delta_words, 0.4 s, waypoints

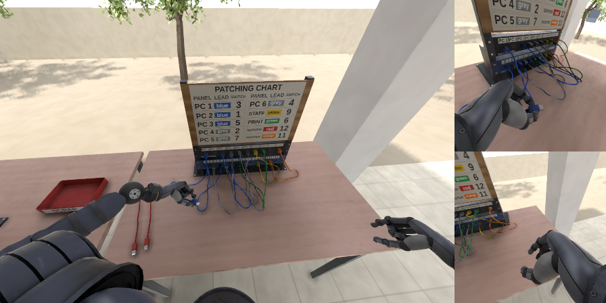R 446 477 174, -57 77 30, 47 0 88, 17, tips 15 24 124, 15 70 125, 6 43 74, -10 40 66, -21 39 60. L -142 567 327, 63 74 -24, -35 0 -94, 4, tips 16 -32 124, 16 -58 126, 7 -45 63, -10 -43 56, -22 -42 51. Base. Head 20 42. Camera 1471, 0 67 74, 100 0 0

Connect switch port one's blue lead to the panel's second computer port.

R right 0 close 1t500500500i500500500m501499500r500500500l500500500 L right 18 up 7 away 32 ccw 18 close 4t501490498i502511496m500500500r500500500l501501501 B500500500
